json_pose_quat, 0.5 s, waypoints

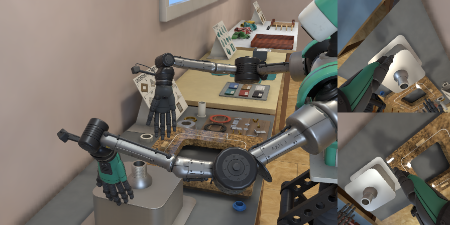R 560 15 1016, -21 85 -48, 11 -47 -88, 28, tips 55 104 74, 26 141 100, 5 154 102, -18 145 98, -39 120 89. L 576 264 987, -5 -95 -30, -2 -30 95, 29, tips 56 -104 75, 27 -143 96, 4 -153 102, -17 -142 101, -40 -122 87. Base. Camera 148 1138 1513, 29 -89 -36, -95 -31 0
{"right": {"position": [0.560, 0.015, 1.016], "rotation": [0.504, -0.855, -0.102, 0.063], "gripper": 0.028, "thumb": [0.055, 0.104, 0.074], "index": [0.026, 0.141, 0.100], "middle": [0.005, 0.154, 0.102], "ring": [-0.018, 0.145, 0.098], "little": [-0.039, 0.120, 0.089]}, "left": {"position": [0.576, 0.264, 0.987], "rotation": [0.593, 0.805, -0.025, -0.016], "gripper": 0.029, "thumb": [0.056, -0.104, 0.075], "index": [0.027, -0.143, 0.096], "middle": [0.004, -0.153, 0.102], "ring": [-0.017, -0.142, 0.101], "little": [-0.040, -0.122, 0.087]}, "base": [0.000, 0.000, 0.000]}

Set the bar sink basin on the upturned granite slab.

{"right": {"position": [0.567, 0.072, 0.983], "rotation": [0.603, -0.797, 0.020, -0.015], "thumb": [0.055, 0.105, 0.074], "index": [0.027, 0.144, 0.097], "little": [-0.039, 0.122, 0.085]}, "left": {"position": [0.575, 0.268, 0.982], "rotation": [0.601, 0.799, -0.017, -0.011], "thumb": [0.056, -0.104, 0.074], "ring": [-0.018, -0.144, 0.097], "little": [-0.040, -0.124, 0.084]}}
